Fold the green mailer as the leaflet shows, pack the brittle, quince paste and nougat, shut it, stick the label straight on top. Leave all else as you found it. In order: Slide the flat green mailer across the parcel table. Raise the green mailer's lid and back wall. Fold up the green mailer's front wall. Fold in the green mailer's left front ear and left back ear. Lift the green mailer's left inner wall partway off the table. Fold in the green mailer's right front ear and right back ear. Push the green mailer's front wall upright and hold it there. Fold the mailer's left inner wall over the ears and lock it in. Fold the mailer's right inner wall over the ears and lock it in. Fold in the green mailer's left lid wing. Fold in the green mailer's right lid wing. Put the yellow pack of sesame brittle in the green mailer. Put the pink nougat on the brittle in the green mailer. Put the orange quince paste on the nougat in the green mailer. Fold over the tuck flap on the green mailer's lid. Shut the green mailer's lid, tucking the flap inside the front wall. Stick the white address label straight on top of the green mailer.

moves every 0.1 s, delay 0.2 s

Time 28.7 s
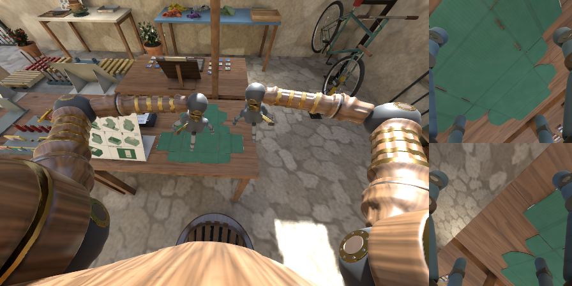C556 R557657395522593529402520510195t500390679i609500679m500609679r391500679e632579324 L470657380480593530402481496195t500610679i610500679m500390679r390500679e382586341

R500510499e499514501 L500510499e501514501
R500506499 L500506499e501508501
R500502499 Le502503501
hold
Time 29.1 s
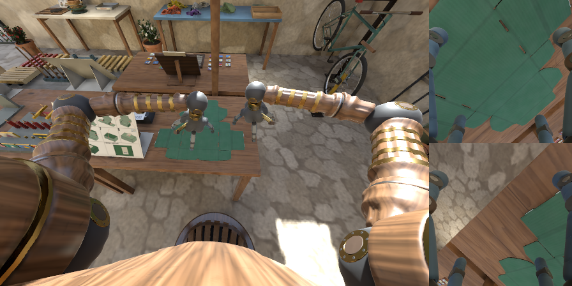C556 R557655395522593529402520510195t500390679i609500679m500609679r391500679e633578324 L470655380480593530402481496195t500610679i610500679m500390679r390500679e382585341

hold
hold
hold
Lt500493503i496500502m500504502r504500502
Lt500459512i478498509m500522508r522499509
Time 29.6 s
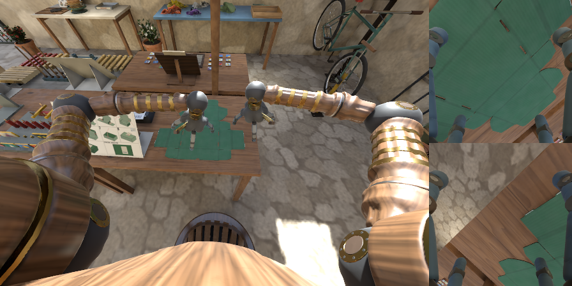C556 R557655395522593529402520510195t500390679i609500679m500609679r391500679e632578324 L470655380480593530402481496195t500610679i610500679m500390679r390500679e382584341

Lt500420509i451497512m499549513r549498513
Lt500392491i436495509m499565509r564497509
Lt500399470i444496504m499555504r556497504
Lr533498500
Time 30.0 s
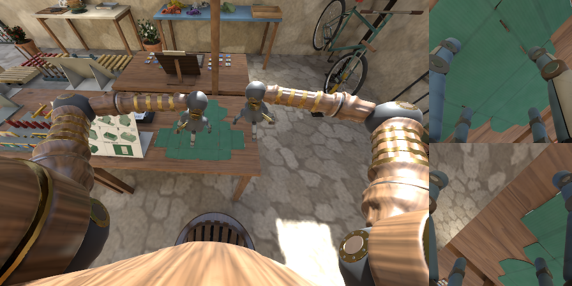C556 R557655395522593529402520510195t500390679i609500679m500609679r391500679e632578324 L470655380480593530402481496117t500554691i581498689m500418689r418499689e382584341

Lt500472482i486499499m500514499r514499499
Lt500495495i494500498m500506499r507500498
Lt500505504i489502490m500509491r515501489
Lt500517512i491504470m501510471r509503470
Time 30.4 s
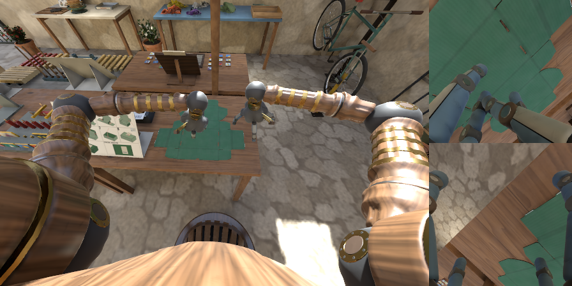C556 R557655395522593529402520510195t500390679i609500679m500609679r391500679e632578324 L470655380480593530402481496000t500473661i538495690m499462690r462496691e382584341

Lt500522515i495505451m501503450r501503450
Lt500519512i507504452m501496455r491503456
Lt500516510i510502474m501503465
Lt500508504m500497486
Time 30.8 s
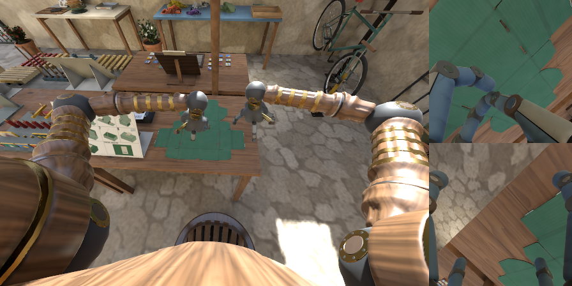C556 R557655395522593529402520510195t500390679i609500679m500609679r391500679e632578324 L470655380480593530402481496000t500488672i523499652m500470657r476499652e382584341

Li505500496m500496494r496500496
Lr498500496
Rt500507503i496500502m500497502r504500502 Li502500497
Rt500541512i482501507m500482507r518501507 Lm500499499
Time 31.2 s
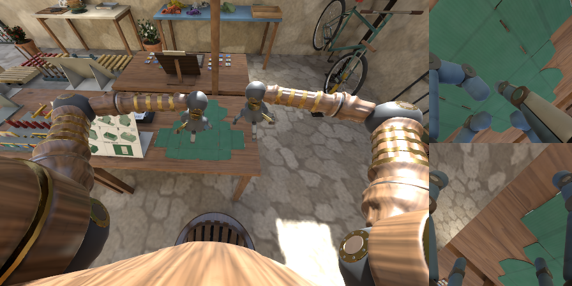C556 R557655395522593529402520510195t500390679i609500679m500609679r391500679e632578324 L470655380480593530402481496012t500500678i533500634m500468633r467500635e382584341

Rt500580509i456503512m499455512r544502512
Rt500608491i433505510m499429509r567503510
Rt500602469i443504505m499445505r557503505
Rt500563470i466503500r534502501
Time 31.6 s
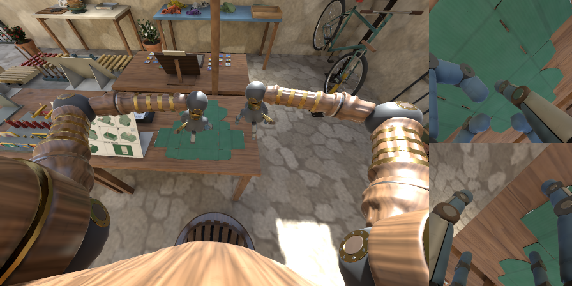C556 R557655395522593529402520510119t500446691i585502688m500584688r415501688e632578324 L470655380480593530402481496015t500500679i534500632m500466632r466500632e382584341

Rt500528482i487501499m500490500r512501499
Rt500505496i496500499m500496499r504500499
Rt500493506i484498489m500485489r509499491
Rt500488509i489496470m501488470r511497471
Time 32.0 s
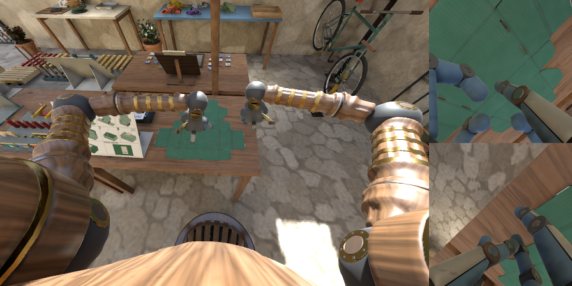C556 R557655395522593529402520510000t500527661i540505691m499541691r460504691e632578324 L470655380480593530402481496015t500500679i534500632m500466632r466500632e382585341

Rt500483511i493495450m501493450r506497450
Rt500478513i508497452m501505451r497497454
Rt500477515i510498474m501500465r491499472
Rt500485509m500503485
